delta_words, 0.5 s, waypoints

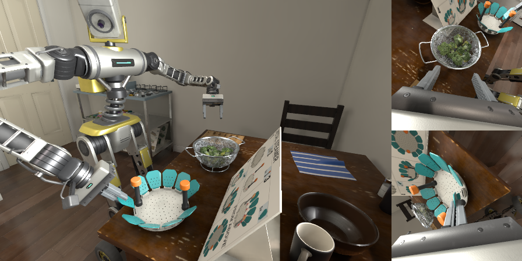R -216 386 429, 59 76 26, -70 64 -32, 1. L 94 282 924, -1 76 -65, -100 0 2, 76. Base. Camera 484, 0 37 93, 100 -1 0

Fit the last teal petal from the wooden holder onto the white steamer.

R right 2 down 19 tipaway 0 close 1 L right 0 B500500500
